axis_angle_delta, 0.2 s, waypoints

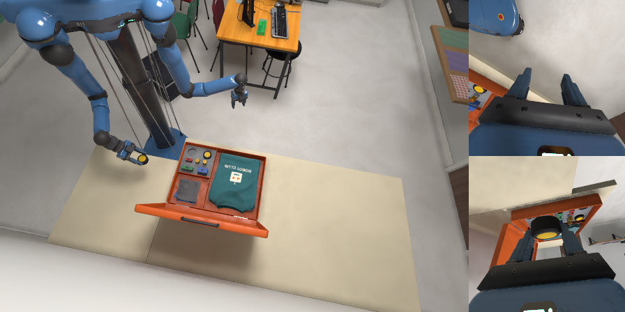R 390 -80 205, 34 57 -75, -86 51 0, 54. L 191 562 196, 0 0 -100, 0 100 0, 60. Base. Camera 1042 169 1377, -39 19 -90, 33 94 5

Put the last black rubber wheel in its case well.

right position: -0.7 4.3 -1.3; rotation: 0.58 0.40 0.71 0.7; gripper: 4.5
left position: 0.0 0.0 0.0; rotation: 0.84 -0.42 -0.34 0.1
base: 0.0 0.0 0.0
